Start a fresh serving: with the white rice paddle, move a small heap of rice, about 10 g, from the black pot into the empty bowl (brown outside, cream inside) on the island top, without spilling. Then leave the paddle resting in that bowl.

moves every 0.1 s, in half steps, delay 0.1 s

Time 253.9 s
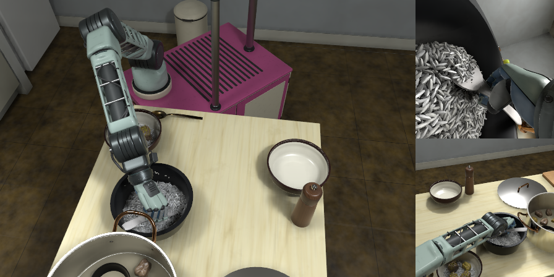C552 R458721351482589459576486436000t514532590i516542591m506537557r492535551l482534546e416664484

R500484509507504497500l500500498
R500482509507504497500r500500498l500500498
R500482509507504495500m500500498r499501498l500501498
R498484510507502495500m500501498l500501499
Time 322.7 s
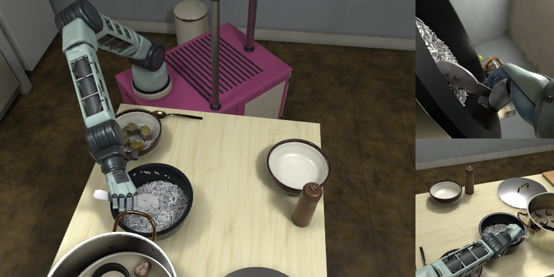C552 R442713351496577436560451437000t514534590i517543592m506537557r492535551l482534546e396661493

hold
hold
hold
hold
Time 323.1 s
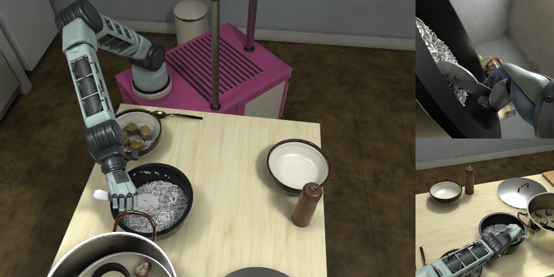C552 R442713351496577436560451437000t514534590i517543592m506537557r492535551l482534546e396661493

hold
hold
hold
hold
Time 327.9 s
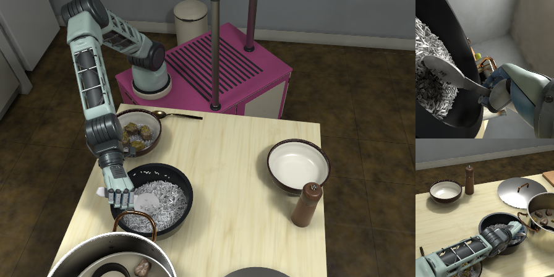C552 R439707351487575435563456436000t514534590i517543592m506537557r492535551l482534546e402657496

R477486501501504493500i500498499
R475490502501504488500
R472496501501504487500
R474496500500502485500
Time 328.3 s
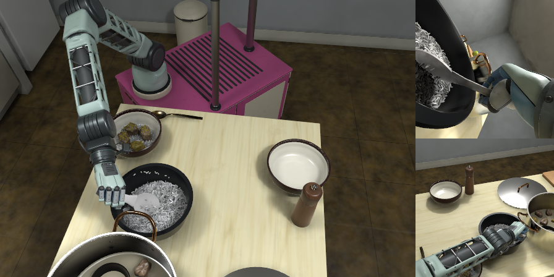C552 R434704351488576436559454434000t514534589i516543591m506537557r492535551l482534546e399657497

R474500500502502484500
R475504502503502486500
R479504503501502487500
R479504503501502487500
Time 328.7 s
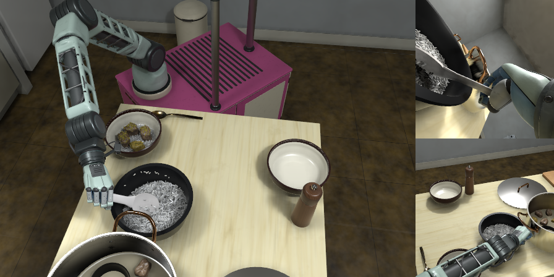C552 R429704351496578437552448432000t514534589i516543591m506537557r492535551l482534546e391660497

R486502502502500490500
R487502501501500493500i501498499
hold
hold
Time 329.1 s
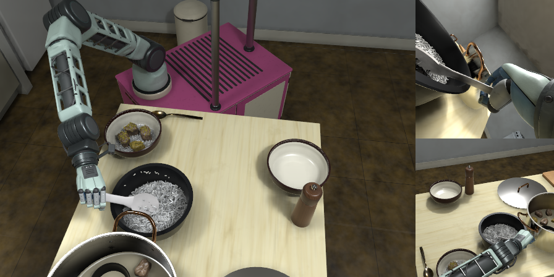C552 R425706351502579438547445431000t514534589i516543592m506537557r492535551l482534546e385663497

hold
hold
hold
hold
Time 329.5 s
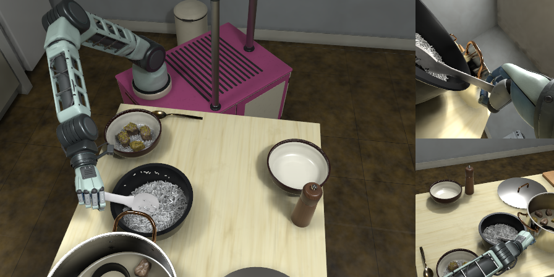C552 R425706351502579438547445431000t514534589i517543592m506537557r492535551l482534546e384663497

hold
hold
hold
hold
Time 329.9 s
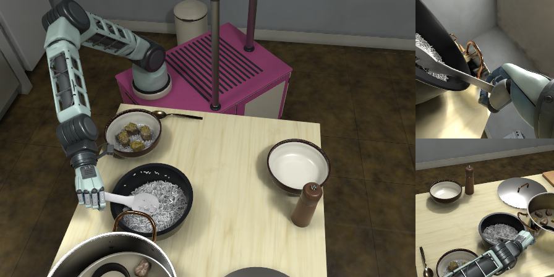C552 R425706351502579438547445431000t514534589i517543592m506537557r492535551l482534546e384663497

hold
hold
hold
hold
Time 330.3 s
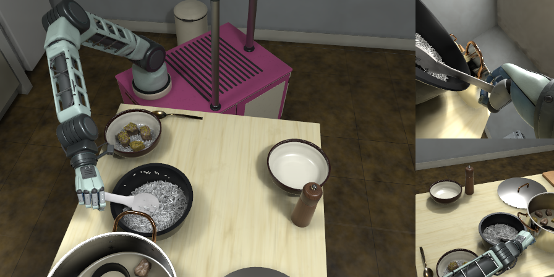C552 R425706351502579438547445431000t514534589i517543592m506537557r492535551l482534546e384663497

hold
hold
Rt501500501i499500501m500499501
Rt501492509i498510510m499498511r500497504l501499501
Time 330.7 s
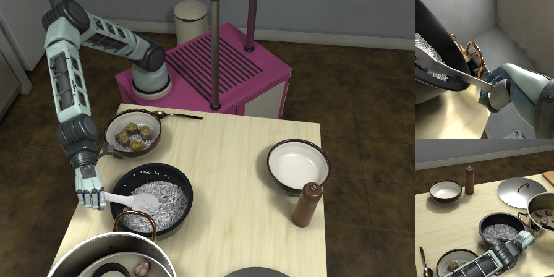C552 R425706351502579438547445431000t514534589i517543592m506537557r492535551l482534546e384663497

Rt498476515i498530515m498507531r500499525l502496513
Rt499464513i501539511m498532544r497523548l501505535
Rt498466506i503534502m498551536r495550546l496533543
Rt500475499i503518498m499541518r496556527l493554529
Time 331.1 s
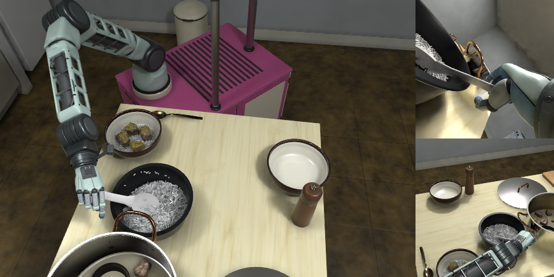C552 R425706351502579438547445431029t513514604i515569607m504542587r492533576l483529560e384663497

Rr500538505l494549507
Ri500503500m500511500l497527495
Ri500502500r502505499l499510495
Rl500504498
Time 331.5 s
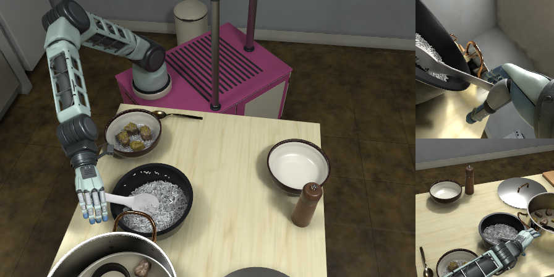C552 R425706351502579438547445431080t513490603i518588605m503584605r489588602l477584588e384663497

hold
hold
hold
hold
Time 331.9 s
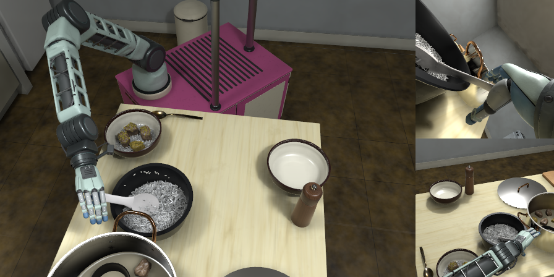C552 R425706351502579438547445431080t513489603i518589604m503589606r490590602l476588586e384663497

hold
hold
hold
hold
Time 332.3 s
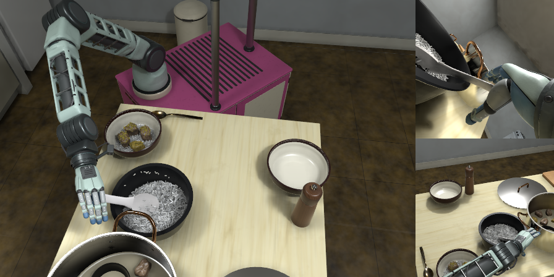C552 R425706351502579438547445431080t513489603i518589604m503589606r490590602l476588586e384663497

hold
hold
hold
R502496504t499502501i500498501r500499500
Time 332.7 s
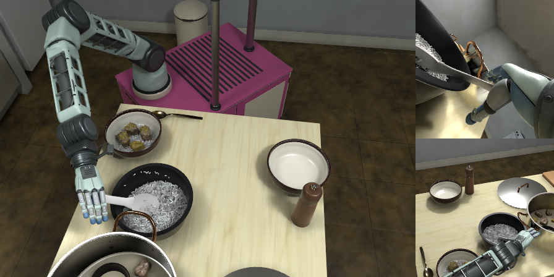C552 R425706351502579438547445431080t513489603i518589604m503589606r490590602l476588586e384663497

R501494508497498499500t499511502i500492501m500496500r500495500l500497502
R504492514495494498500
R502490519495490498500t500508501m500496500r500496500l500497502
R506486524495488498500t500504500i500496500m500496500r500496500l500496502
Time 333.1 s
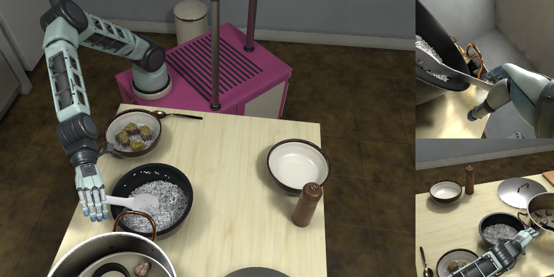C552 R425705352504577437548443433074t512497605i518582605m503586605r490586602l476586587e381664498

R506486524493488499500t500503500i500495500m500496500r500496500l500496502
R506484524493488499500t500503500i500495500m500496500r500496500
R503486521495490498500t500504500i500495500m500495500r500496500l500497501
R503488516495492498500i500495500m500495500r500496500l500497501
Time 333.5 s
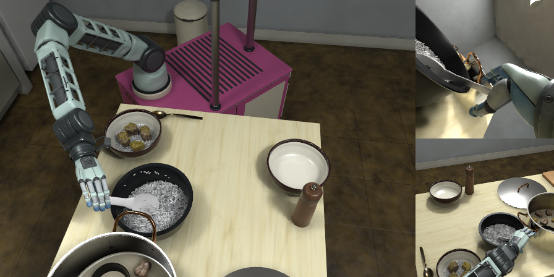C552 R427702357511574434553439441065t512502605i518577605m503582605r490581602l476581589e371669500

R502492510t500503500i500495500m500495500r500496500
Rt500503500i500495500m500495500r500495500l500493502
Rt500503500i500495500m500495500r500495500l501490502
Rt500503500i500495500m500495500r500495500
